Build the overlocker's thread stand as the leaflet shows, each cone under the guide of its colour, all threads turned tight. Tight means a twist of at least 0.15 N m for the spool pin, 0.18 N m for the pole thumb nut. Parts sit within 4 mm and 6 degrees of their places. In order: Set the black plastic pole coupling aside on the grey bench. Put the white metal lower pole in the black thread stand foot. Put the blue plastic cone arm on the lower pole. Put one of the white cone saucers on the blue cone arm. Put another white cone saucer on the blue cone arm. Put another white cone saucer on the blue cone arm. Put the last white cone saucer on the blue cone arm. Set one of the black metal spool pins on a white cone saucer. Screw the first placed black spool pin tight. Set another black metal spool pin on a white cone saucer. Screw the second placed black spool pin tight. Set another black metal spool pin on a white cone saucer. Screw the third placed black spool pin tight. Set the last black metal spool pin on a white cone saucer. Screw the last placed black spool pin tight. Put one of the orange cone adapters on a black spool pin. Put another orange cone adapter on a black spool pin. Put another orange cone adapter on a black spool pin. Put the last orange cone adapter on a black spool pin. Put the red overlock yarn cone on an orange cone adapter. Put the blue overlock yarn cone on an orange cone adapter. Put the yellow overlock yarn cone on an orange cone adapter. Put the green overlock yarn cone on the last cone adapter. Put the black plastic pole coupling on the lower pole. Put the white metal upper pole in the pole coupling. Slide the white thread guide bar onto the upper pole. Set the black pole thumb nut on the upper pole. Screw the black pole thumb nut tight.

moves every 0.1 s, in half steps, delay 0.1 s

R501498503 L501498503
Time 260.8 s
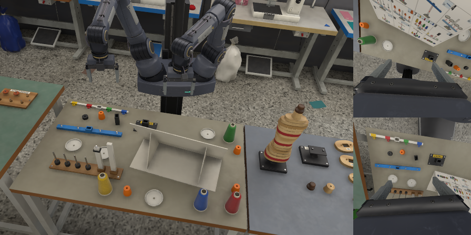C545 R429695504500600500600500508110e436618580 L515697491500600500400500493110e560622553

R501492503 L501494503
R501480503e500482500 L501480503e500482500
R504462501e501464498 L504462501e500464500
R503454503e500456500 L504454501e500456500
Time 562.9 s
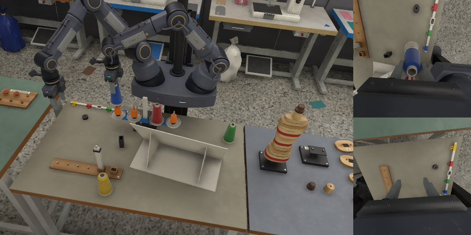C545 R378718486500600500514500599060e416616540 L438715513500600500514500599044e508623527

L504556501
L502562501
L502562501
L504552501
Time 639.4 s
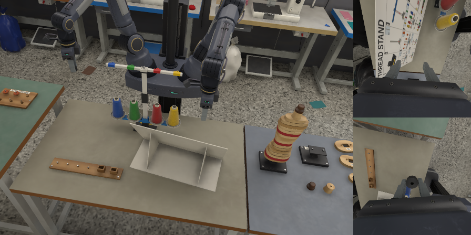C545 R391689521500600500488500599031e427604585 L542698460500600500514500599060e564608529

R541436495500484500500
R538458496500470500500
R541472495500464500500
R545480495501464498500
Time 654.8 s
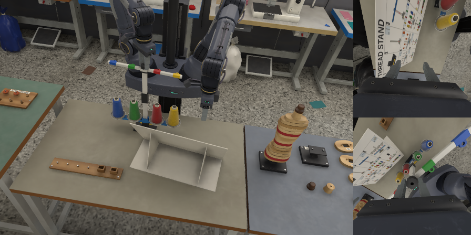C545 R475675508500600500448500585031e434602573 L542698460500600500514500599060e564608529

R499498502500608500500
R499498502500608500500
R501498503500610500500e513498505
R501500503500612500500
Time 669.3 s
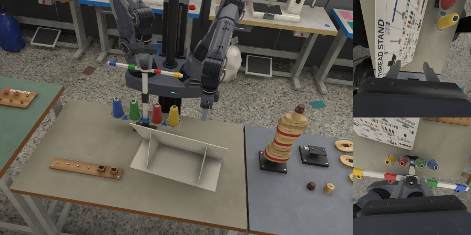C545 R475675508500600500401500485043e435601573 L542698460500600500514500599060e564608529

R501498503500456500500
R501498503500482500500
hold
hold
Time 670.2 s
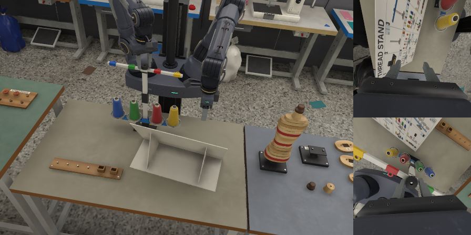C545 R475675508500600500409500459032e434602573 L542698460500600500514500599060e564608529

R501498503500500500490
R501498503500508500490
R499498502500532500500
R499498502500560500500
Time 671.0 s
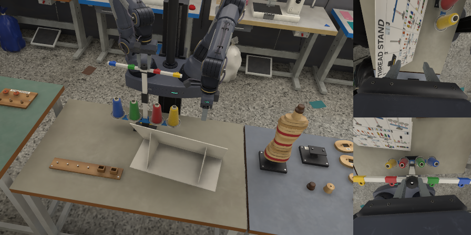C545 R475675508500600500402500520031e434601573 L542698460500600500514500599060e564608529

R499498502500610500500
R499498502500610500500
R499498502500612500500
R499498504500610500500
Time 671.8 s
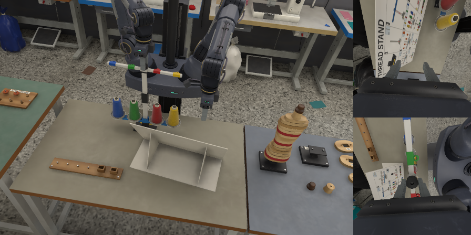C545 R475675508500600500529500596031e437601575 L542698460500600500514500599060e564608529

R499500502500610500500
R499500502500610500500
R499498502500612500500e514498508
R499498502500610500500
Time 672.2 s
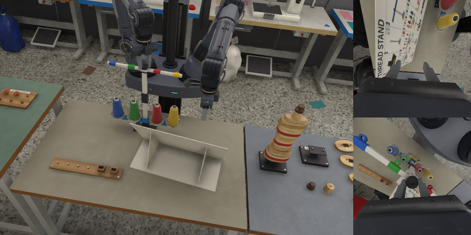C545 R475675508500600500590500543031e439601575 L542698460500600500514500599060e564608529

R501498503499610502500
R500498504500610500500
R499500504500610500500e518498509
R499500502500608500500
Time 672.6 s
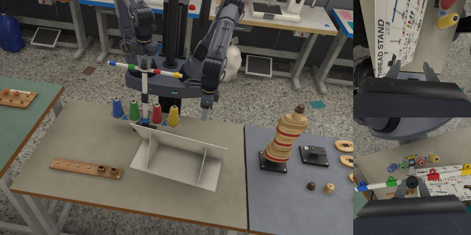C545 R475675508500600500592500461031e441600577 L543698460500600500514500599060e564608529

R501498503500612500500
R499498502500610500500
R499500504500608500500e532498511
R499500504500610500500
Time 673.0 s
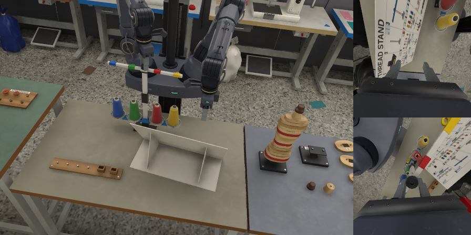C545 R475676508500600500533500406031e446600579 L542698460500600500514500599060e564608529

R500500504500610500500
R501500503500610500500
R499500502500610500500e564504513
R499498502500606500500
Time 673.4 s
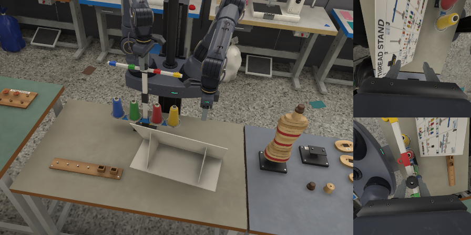C545 R475676508500600500453500412031e455600582 L542698460500600500514500599060e564608529

R501500503500588500500e571510511
R500500504500566500500e581516509
R499498504500546500500e579520506
R499498502500534500500e566520501
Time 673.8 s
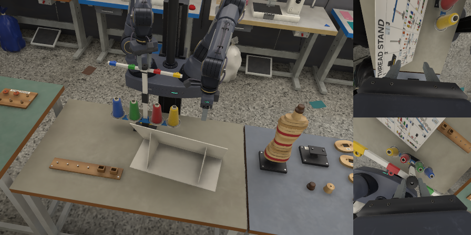C545 R475676508500600500408500460031e471602585 L542698460500600500514500599060e564608529

R499500502500524500500e551516497
R499500502500518500500
R499498502500512500500
R499498502500508500500e494500498
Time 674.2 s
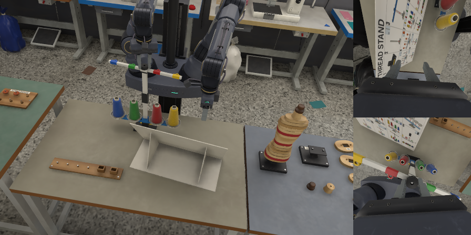C545 R475676508500600500402500479031e482605585 L543698460500600500514500599060e564608529

hold
hold
hold
R499498504500496500500
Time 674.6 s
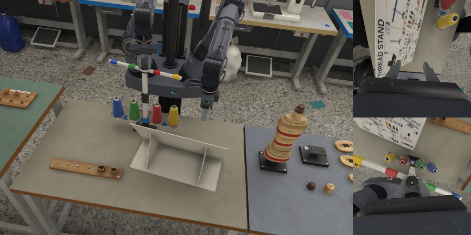C545 R475676508500600500402500482031e481605585 L543698460500600500514500599060e564608529

R499498504500490500500e504502500
R499498504500486500500e504502500
R499498502500486500500
R499500502500484500500e499498497
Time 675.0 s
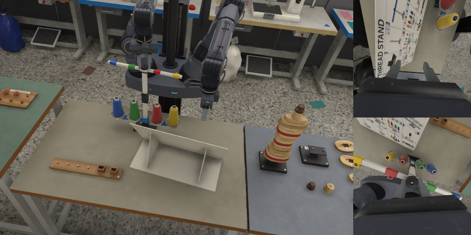C545 R475676508500600500403500475031e481606585 L543698460500600500514500599060e564608529

R499498502500486500500
R499498504500492500500e504502500
hold
hold
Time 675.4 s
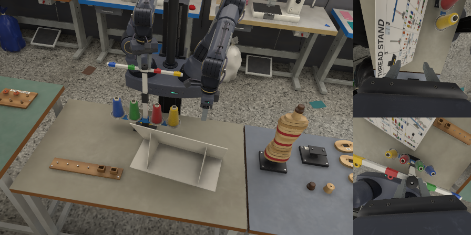C545 R475676508500600500406500466031e481605585 L543698460500600500514500599060e564608529

hold
R499498502500494500500
R499498502500486500500
R499498502500484500500
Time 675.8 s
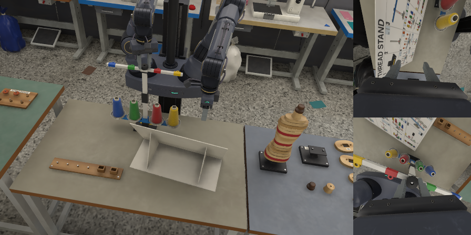C545 R475676508500600500407500464031e481605585 L543698460500600500514500599060e564608529

R499498502498486499500
R499498502498490499500
R499498504500496500500
hold
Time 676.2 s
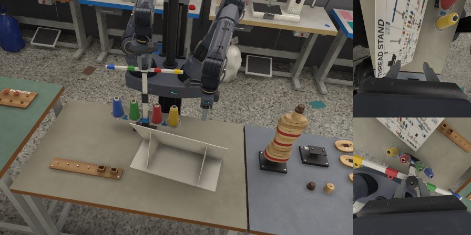C545 R475676508500600500411500455031e479605585 L543698460500600500514500599060e564608529

hold
R499498502500508500500
R499498502500514500500
R499498502500516500500
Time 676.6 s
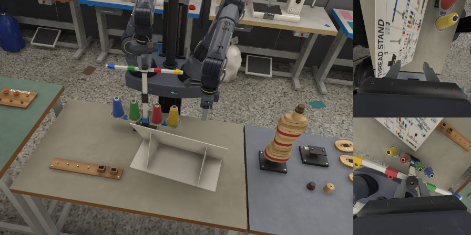C545 R475676508500600500409500458031e480605585 L543698460500600500514500599060e564608529

R499498502500516500500
hold
hold
hold
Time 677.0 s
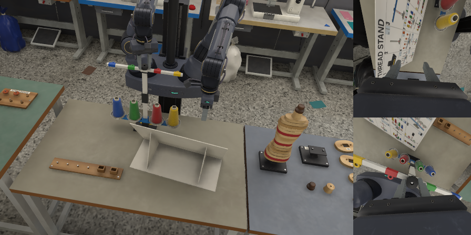C545 R475676508500600500406500466031e482606585 L543698460500600500514500599060e564608529

R499498504498500499517
hold
hold
hold
hold
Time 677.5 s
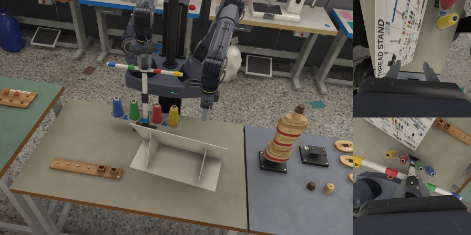C545 R475676508500600500406500466032e482606585 L543698460500600500514500599060e564608529

hold
R499492502
R499478502
R495456502500500500512
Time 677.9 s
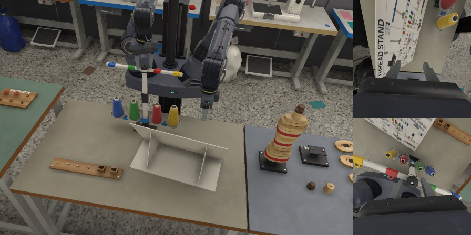C545 R475675508500600500406500466048e482606586 L543698460500600500514500599060e564608529

R490430503
R479434498500480500500
R464470494502450501500
R449496492503430499500
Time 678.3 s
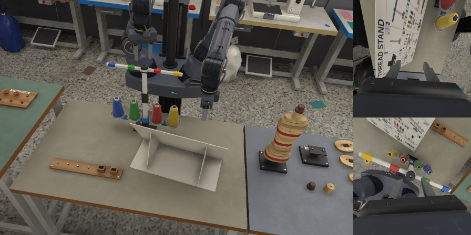C545 R473663507500600499408499461048e478604586 L543698460500600500514500599060e564608529

R441510491501426498500
R439514491500424500500e410484487
R440514489499426502500
R440516489498424499500
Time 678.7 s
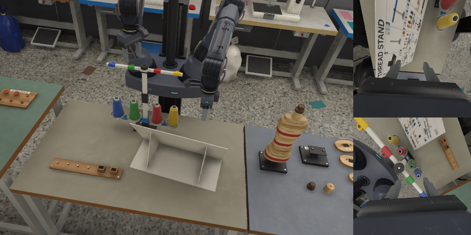C545 R461664505500600501442501419060e460600583 L542698460500600500514500599060e564608529

R440516489500424500500
R442514489500426500500
R442514489500426500500
R439514491500424500500
